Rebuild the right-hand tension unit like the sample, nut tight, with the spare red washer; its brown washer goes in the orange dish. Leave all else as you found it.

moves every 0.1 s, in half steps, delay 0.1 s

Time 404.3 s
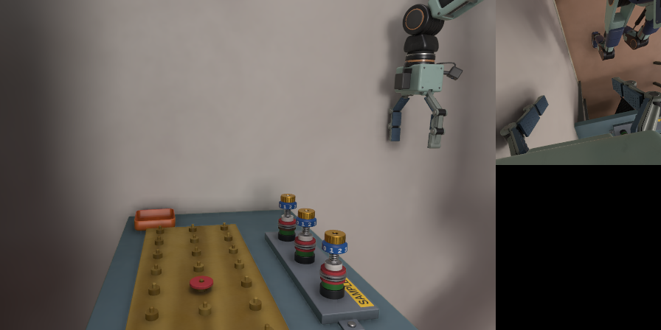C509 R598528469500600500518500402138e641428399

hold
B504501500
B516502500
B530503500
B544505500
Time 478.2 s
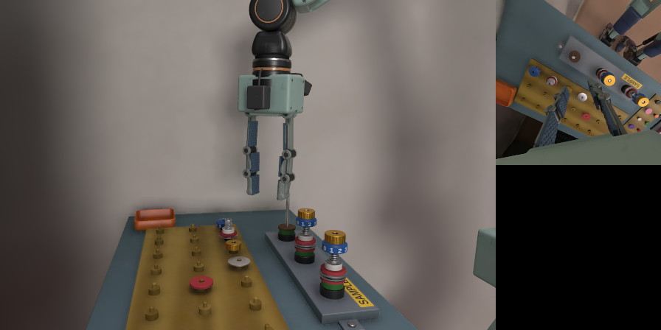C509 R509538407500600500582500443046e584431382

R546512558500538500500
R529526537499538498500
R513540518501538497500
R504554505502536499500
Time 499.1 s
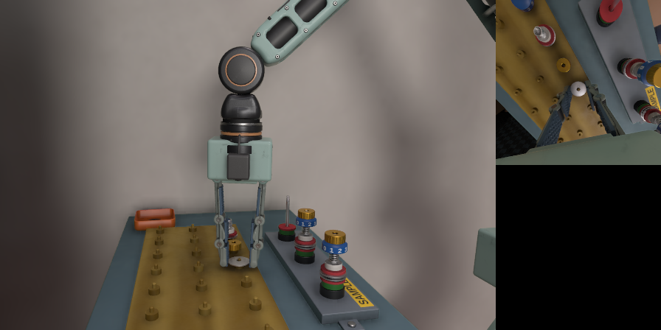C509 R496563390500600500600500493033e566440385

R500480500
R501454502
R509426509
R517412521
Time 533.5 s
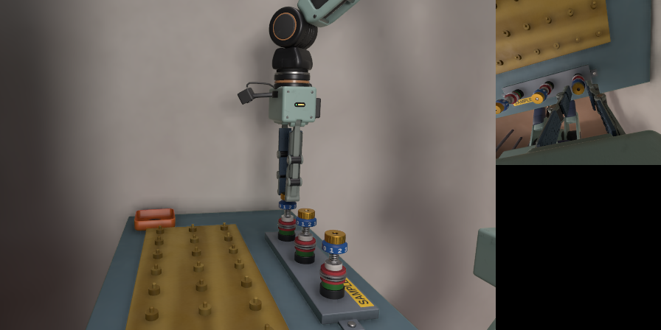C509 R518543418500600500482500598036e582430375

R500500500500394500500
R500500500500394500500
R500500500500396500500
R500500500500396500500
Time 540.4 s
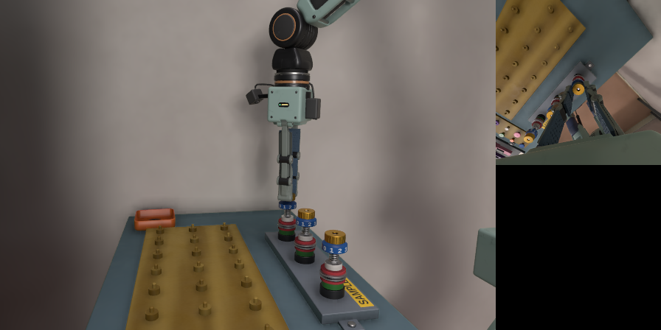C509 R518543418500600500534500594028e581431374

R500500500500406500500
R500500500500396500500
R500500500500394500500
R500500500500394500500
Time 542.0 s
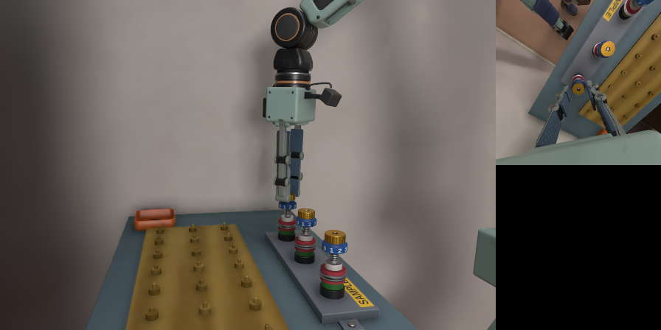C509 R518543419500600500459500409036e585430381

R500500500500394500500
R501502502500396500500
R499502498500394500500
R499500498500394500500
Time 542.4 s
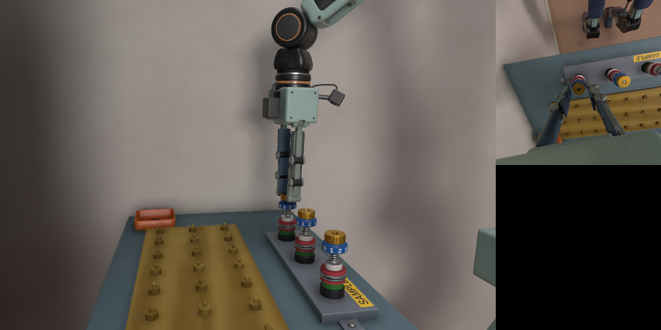C509 R518543419500600500537500407036e586430383

R500498500500394500500
R500500500500392500500
R500500500500394500500
R500500500502394499500
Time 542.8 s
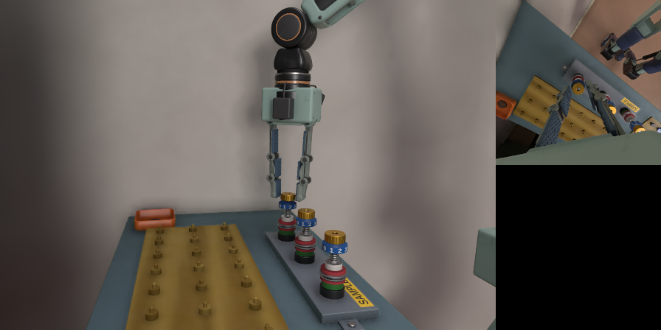C509 R518543418500600500593500463036e587430385

R500500500502394499500
R500500500500394500500
R501500502500400500500
R500500500500422500500
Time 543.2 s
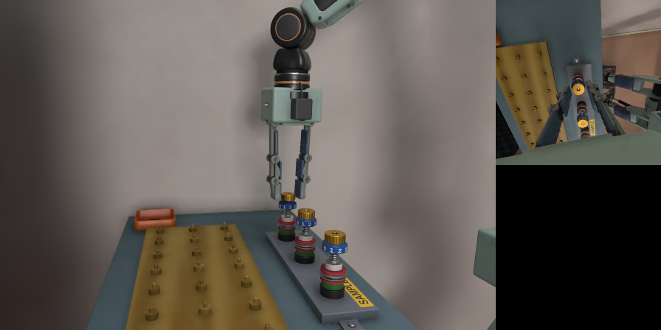C509 R518543418500600500591500542036e588430387

R499500498500448500485
R500500500500472500500
R500502500500488500500
R500502500
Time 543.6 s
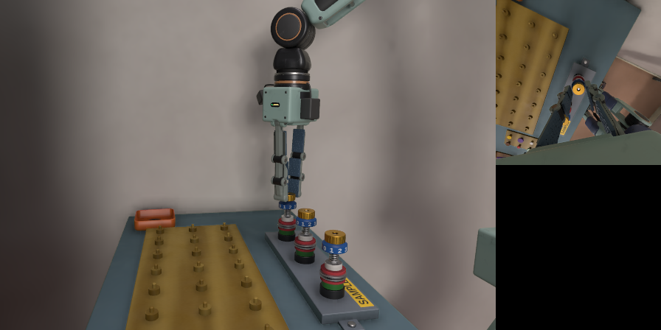C509 R518543419500600500565500576027e589431388

hold
R500502500500500500500
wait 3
R500502500500518500500
R500502500500540500500
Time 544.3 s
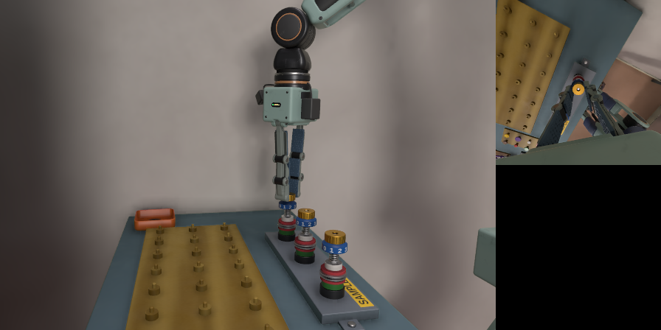C509 R518543419500600500563500577026e589431388

R500502500500568500500
R500502500500594500500
R500502500500606500500
R500502500498608501500
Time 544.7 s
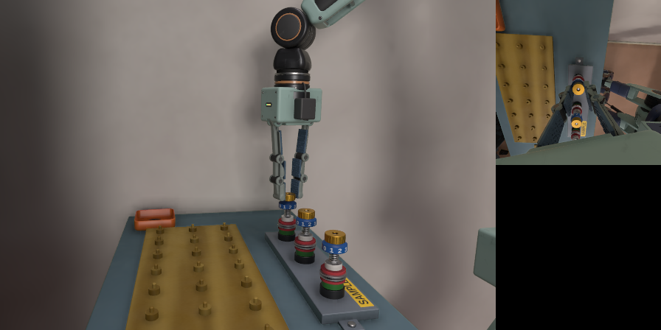C509 R518543419500600500592500539026e588430386

R500502500498608501500
R500502500500606500500
R500502500500610500500
R500502500500610500500
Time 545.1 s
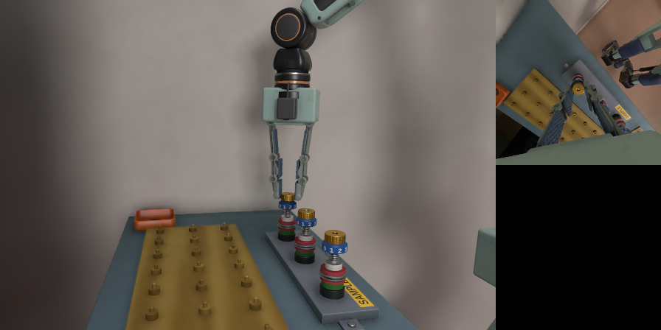C509 R518543419500600500592500461026e587430384

R500502500500608500500
R500502500500610500500
R500502500500610500500
R498502501500608500500e499500498
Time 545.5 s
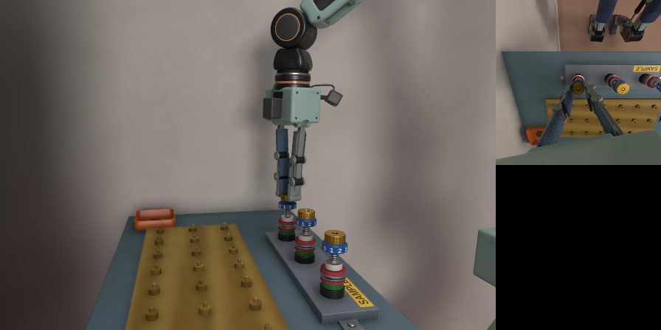C509 R518543419500600500534500406026e586430382

R498502501500606500500
R498502501500606500500
R498502501501608502500
R498502501501610502500
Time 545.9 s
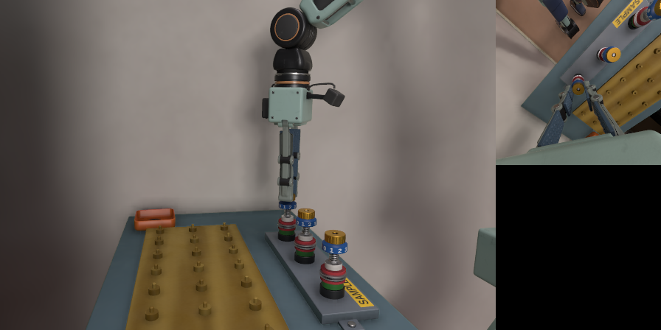C509 R518543418500600500465500406026e585430381

R498502501500608500500
R498502501498608501500
R499502503499608503500
R501502502501608502500
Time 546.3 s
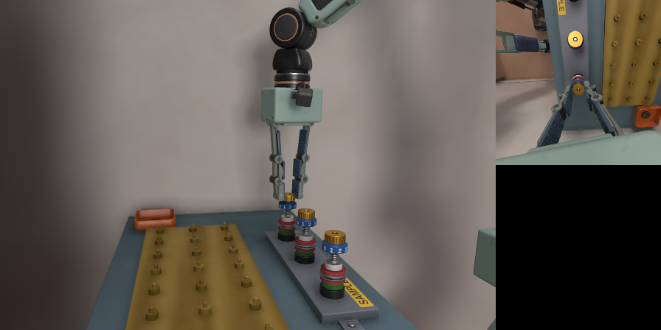C509 R518543418500600500404500472026e584430379

R501502502501610502500
R501502502500608500500
R501502502500606500500
R501502502500608500500
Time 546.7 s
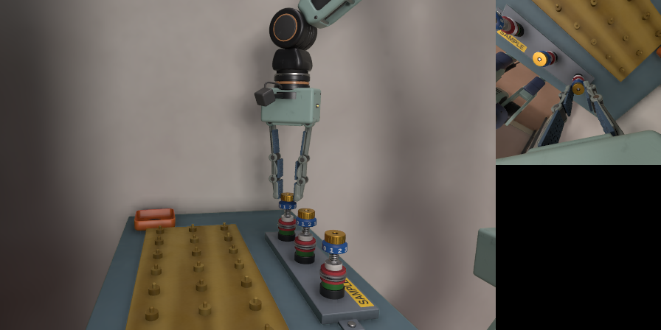C509 R518543418500600500409500541026e583430377

R501502502500608500500
R501502502500606500500
R501502502500606500500
R501502502500602500500e498500496
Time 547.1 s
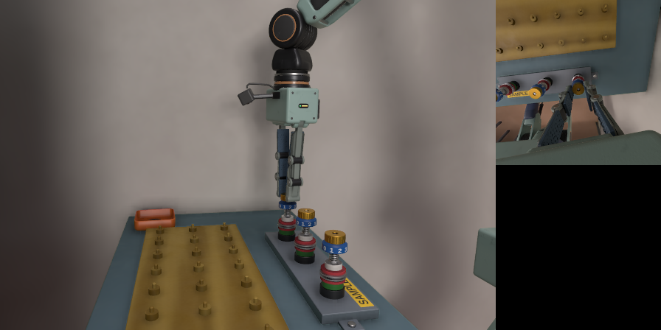C509 R518543418500600500477500597026e581431375

R500502500500578500500
R500502500500552500500
R500502500500526500500
hold
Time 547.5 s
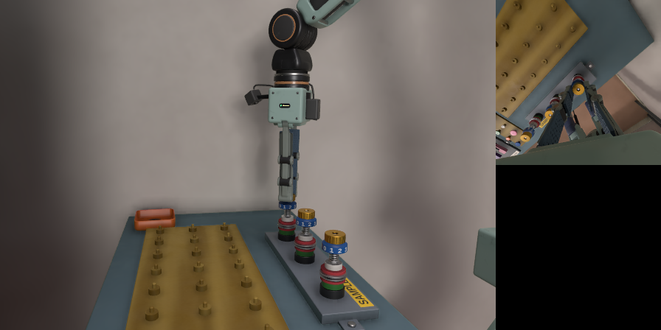C509 R518543418501600500537500593026e581431374

hold
R500502500500482500510
R500502500500460500500
R500500500500430500500
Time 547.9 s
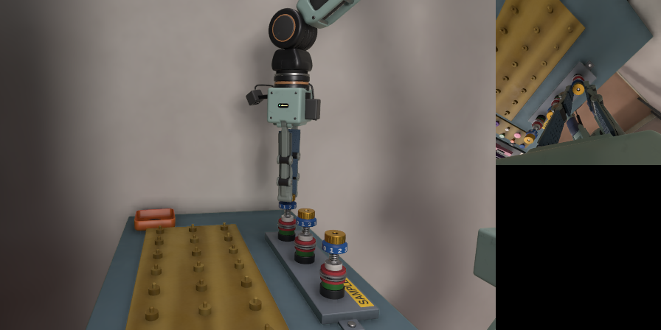C509 R518543418501600500535500594027e581431374

R500498500500406500500
R500500500500396500500
R500500500500394500500
R500500500500394500500
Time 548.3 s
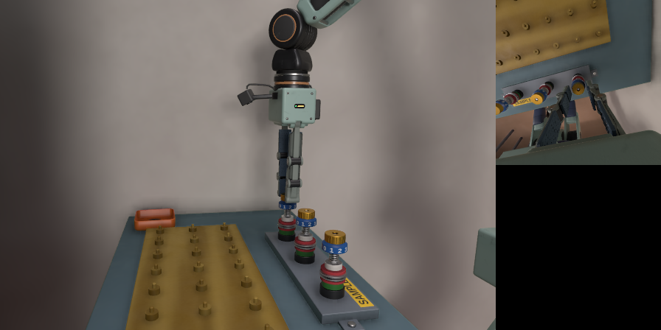C509 R518544418501600500472500596036e582431376

R500500500500396500500
R500500500500394500500
R500500500500394500500
R500500500500394500500
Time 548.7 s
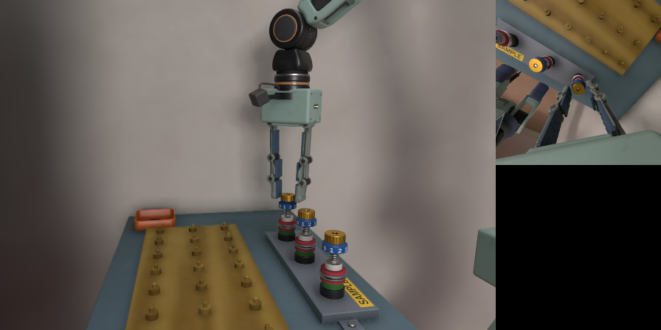C509 R518544418500600500411500546036e583430378

R498500501500396500500
R498500501500392500500
R500500500500394500500
R500500500500394500500
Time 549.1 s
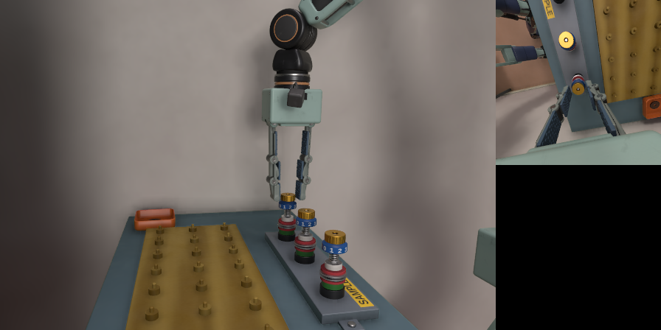C509 R518544419500600500405500468036e584430379

R500500500500396500500
R500500500500392500500
R500500500500394500500
R500500500502396499500
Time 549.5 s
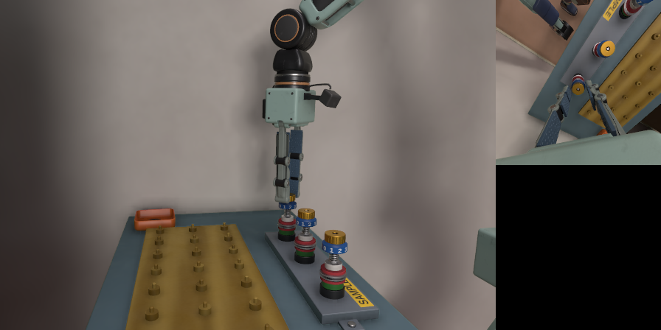C509 R518544419500600500459500409036e585430381

R500500500502394499500
R500500500500394500500
R500500500500394500500
R500500500500394500500e509500514
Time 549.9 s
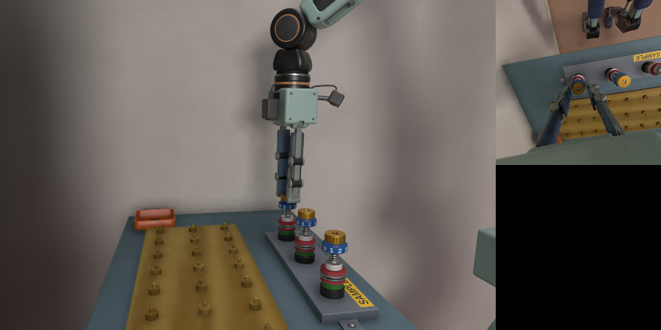C509 R518544419500600500537500407036e586430383

R500500500500394500500
R501500502500392500500
R500500500500394500500
R500500500500394500500
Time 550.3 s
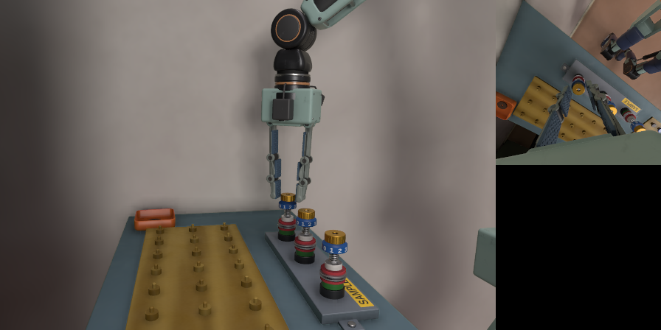C509 R518544419500600500593500463036e587430385

R500500500500394500500
R500500500502394499500
R500500500502398499500
R502502499500422500500
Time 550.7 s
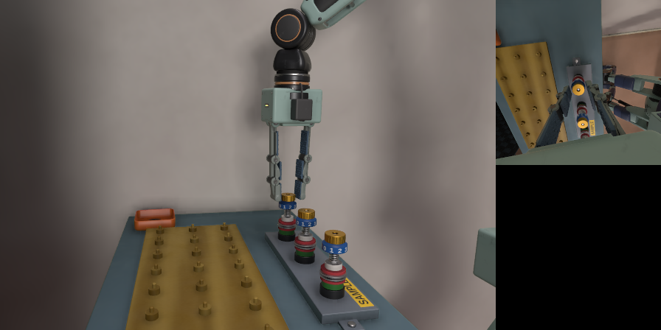C509 R518543419500600500591500542036e588431387

R500502500498448501481
R500500500500472500500
R500500500500488500500
hold
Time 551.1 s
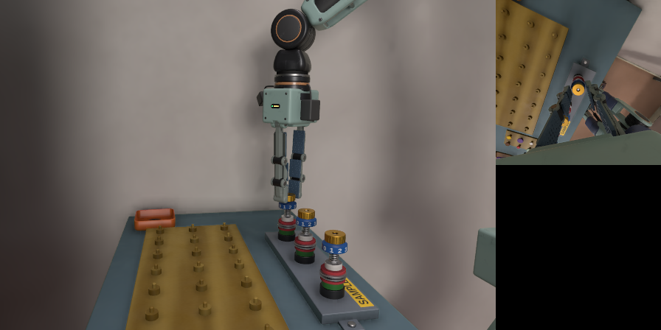C509 R518544419500600500564500576030e588431388

hold
hold
hold
R500500500500518500500
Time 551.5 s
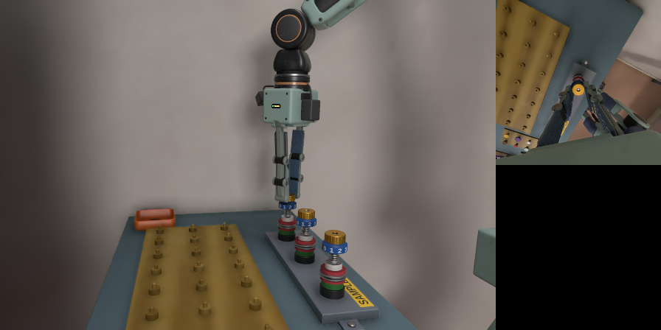C509 R518544419500600500563500578025e589431388

R500500500500540500500
R500500500500568500500
R500500500500594500500
R500500500500604500500
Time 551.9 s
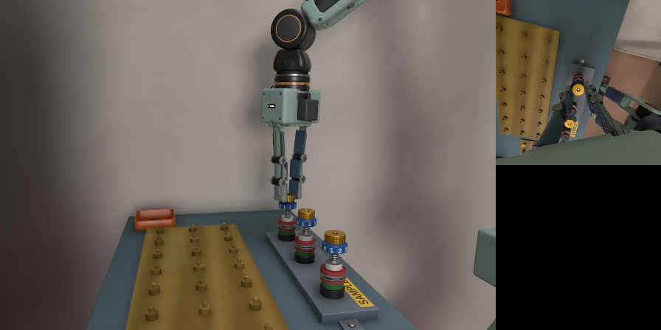C509 R518544419500600500583500556025e588431387

R500500500500608500500
R499500498500606500500
R499500498498606501500
R499498498498606501500
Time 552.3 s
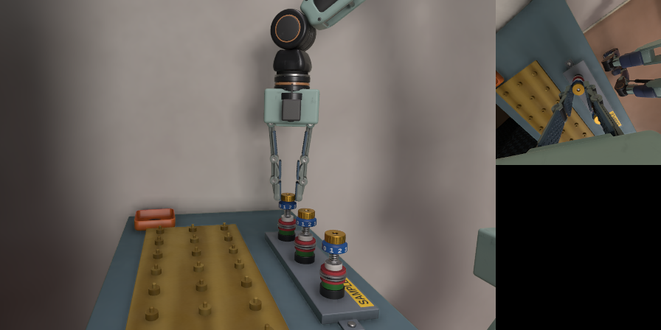C509 R518544419500600500598500478025e587430385

R499498498500606500500
R499498498500606500500
R499498498501606502500
R499498498501606502500
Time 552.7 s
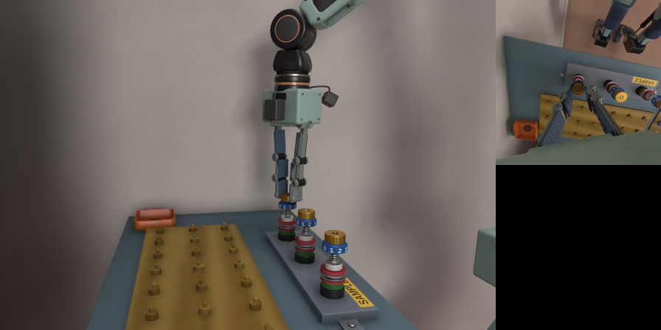C509 R518544419500600500551500414025e586430383

R499498498501608502500e501500497
R499498498501606502500
R500498500501606502500
R500498500501608502500
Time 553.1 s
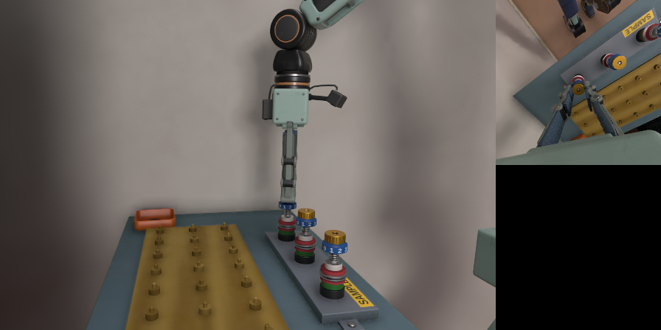C509 R519544418500600500473500404025e585430382

R500498500501608502500
R500498500500608500500
R500498500500608500500
R500498500500608500500
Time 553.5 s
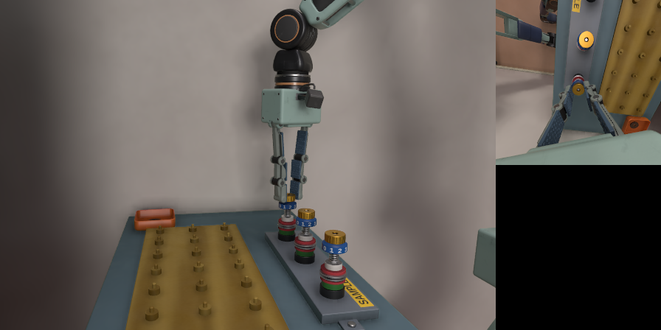C509 R518544418500600500417500444025e584430380

R500498500501606502500
R500498500501606502500
R500498500499608503500
R500498500499608503500
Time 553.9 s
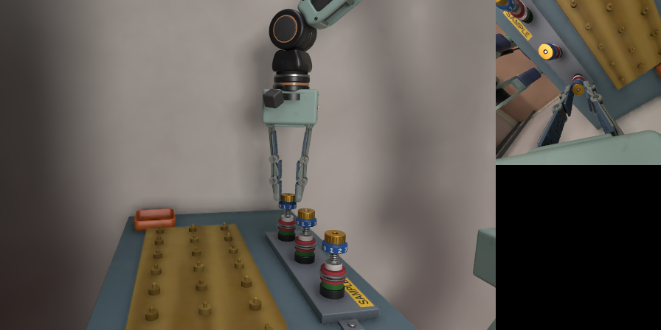C509 R518544418501600500405501532025e583430378

R500498500501608502500
R502498499501606502500
R502498499501604502500
R502498499500606500500
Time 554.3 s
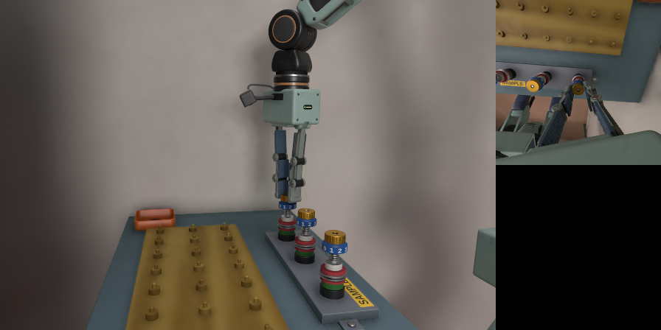C509 R518544418500600500459500591025e582431376

R502496499500600500500
R502496499500578500500
R501496497500552500500
R501496497500526500500e506498504
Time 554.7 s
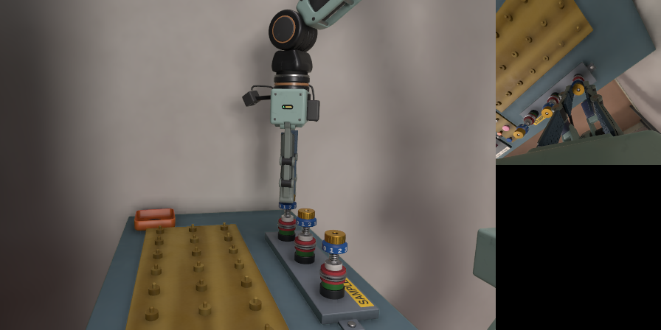C509 R518544418500600500529500596025e580431374

hold
hold
hold
R501496497500480500510
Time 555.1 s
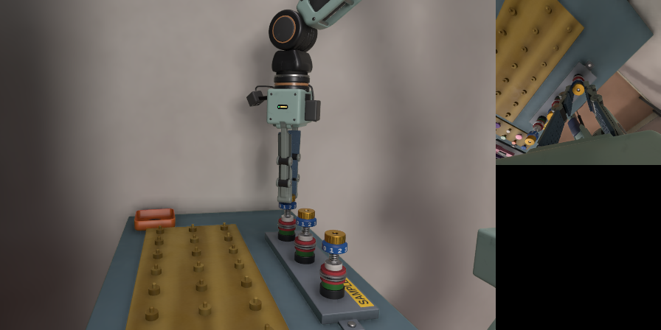C509 R518544418500600500540500592025e581431375

R501496497500458500500
R501496497500430500500
R500500500500408500500
R501502502502396499500
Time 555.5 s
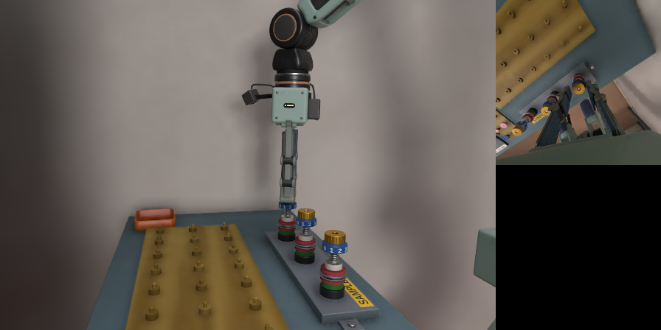C509 R518543418500600500511500599036e582431375

R500500500502392499500
R500500500500394500500
R500500500500396500500
R500500500500394500500
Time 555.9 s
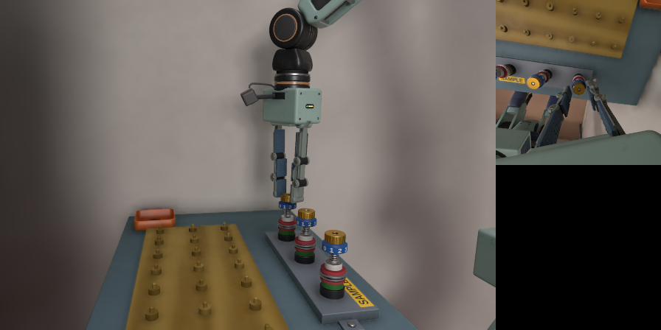C509 R518544418500600500437500577036e583430377

R500500500500394500500
R500500500500396500500
R500500500500392500500
R500500500500392500500
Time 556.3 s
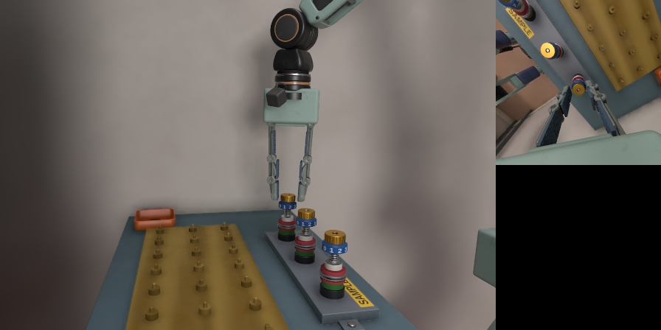C509 R518544418500600500402500518036e584430378

R500500500502392499500
R500500500502394499500
R500500500500396500500
R500500500499394498500
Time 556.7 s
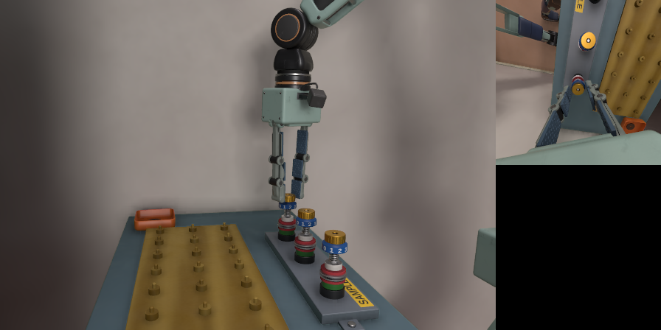C509 R518543418500600501426500433036e585430380

R500500500502392499500
R500502500500394500500
R500500500500394500500
R500500500500396500500
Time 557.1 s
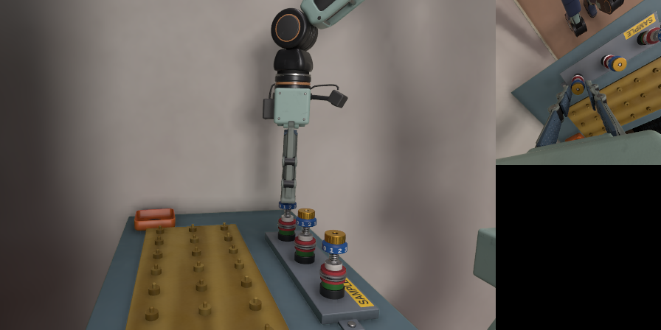C509 R518544418500600500498500400036e586430382

R500500500502392499500
R500500500502392499500
R500500500500394500500e507500514
R500500500500394500500
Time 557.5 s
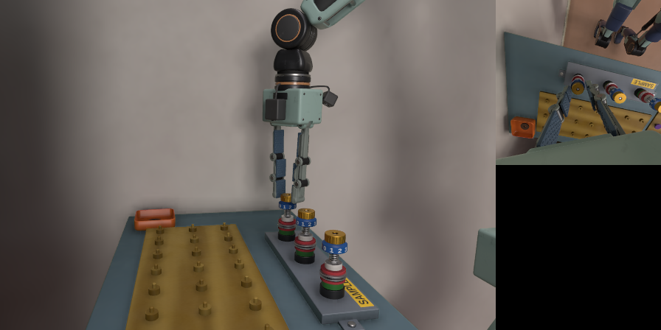C509 R518544418500600500570500429036e586430383

R501500502500394500500
R499500498500394500500
R500500500500392500500
R500500500500394500500
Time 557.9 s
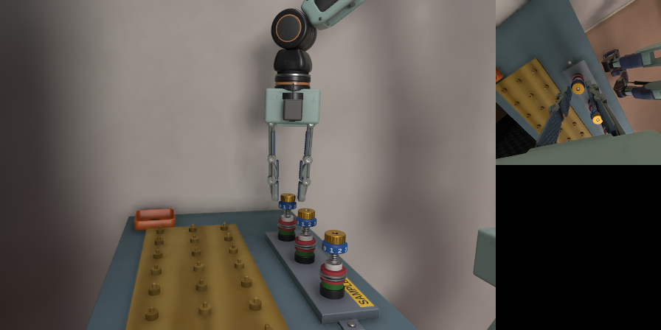C509 R518544418500600500600500492036e588430386

R500500500500398500500
R500500500500422500500
R500500500500450500481
R500500500500472500500
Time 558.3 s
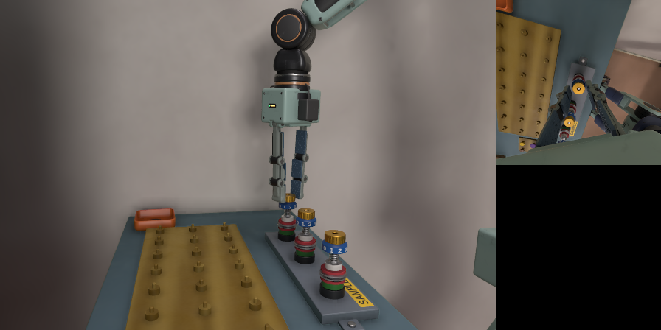C509 R518544418500600499573500568036e588431388

R500500500500488500500
hold
hold
R499500498500500500500
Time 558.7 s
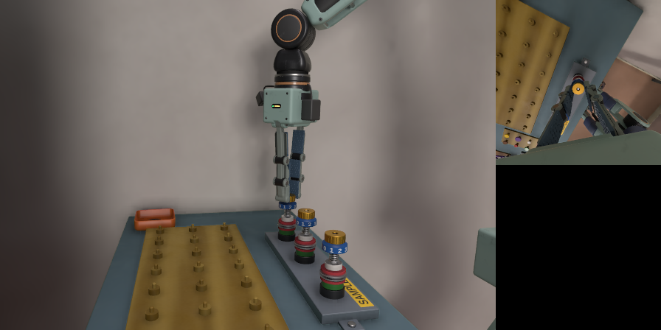C509 R519544418500600500564500577026e588431388

hold
hold
R499500498500520500500
R499500498500542500500
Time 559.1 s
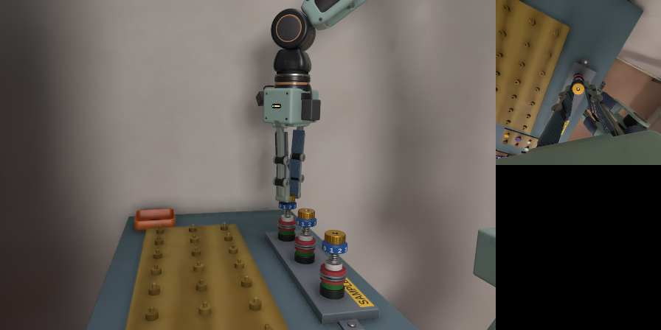C509 R519544418500600500563500577026e588431388

R499500498500570500500
R499500498500596500500
R499500498500608500500
R500500500500610500500
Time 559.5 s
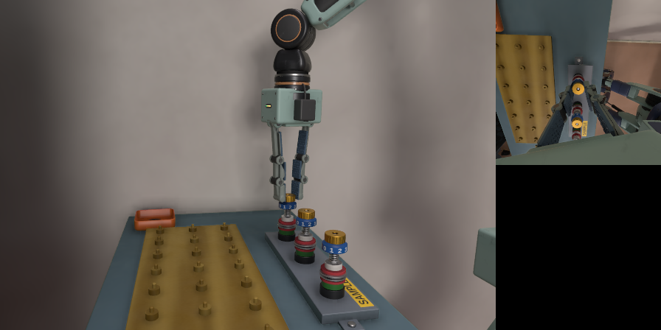C509 R518544418500600500593500537026e588431387

R500500500500610500500
R500500500500610500500
R500500500500610500500
R502500499500608500500
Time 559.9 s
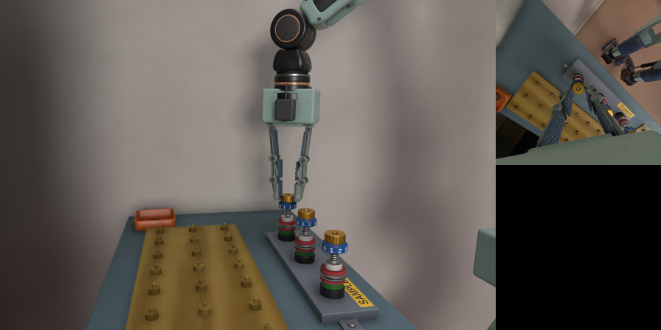C509 R518544418500600500594500465026e587430384

R502500499500608500500
R502500499500608500500
R502500499501608502500
R502500499501608502500e503500496
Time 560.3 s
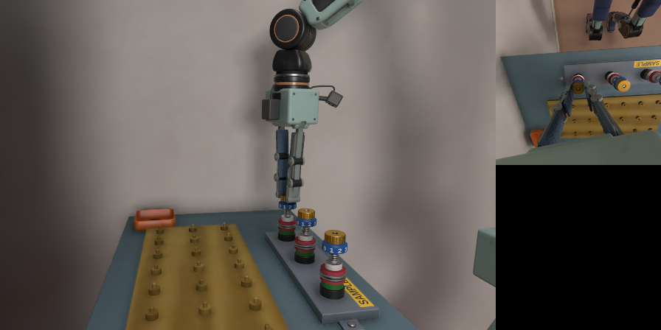C509 R518544418500600500527500404026e585430382

R502500499500608500500
R501500497500610500500
R501500497500608500500
R501500497498608501500
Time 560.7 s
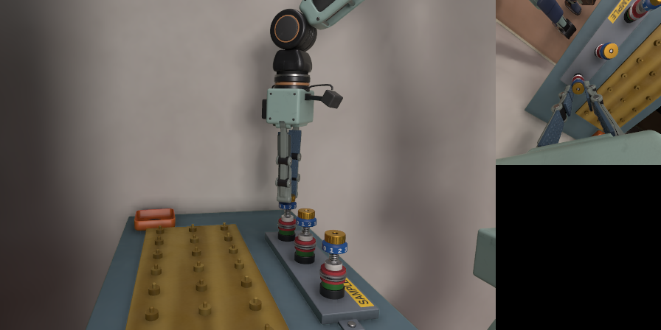C509 R518544419500600500447500415026e585430381

R501500497498608501500
R501500497498608501500
R501500497498608501500
R501500497499610503500
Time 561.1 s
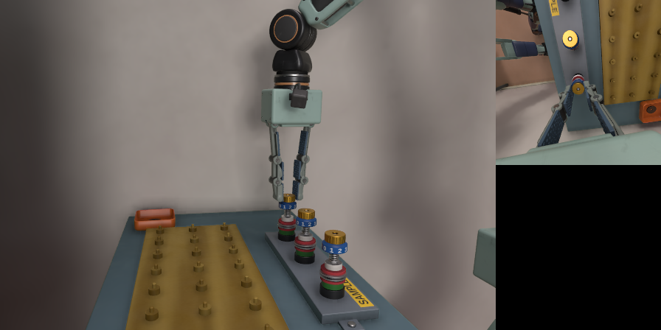C509 R518544419500600500402501481026e584430379

R500500496499608503500
R500500496499604503500
R500500496499584503500
R498500496501558502500
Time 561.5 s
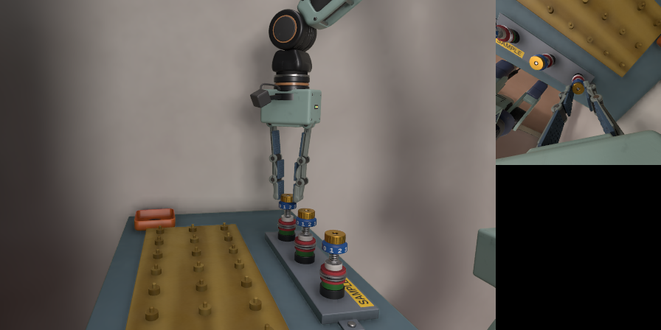C509 R518544419501600500419501559026e582431377

R499500498501548502500
R499500498501546502500
R499500498501548502500
R499500498501548502500
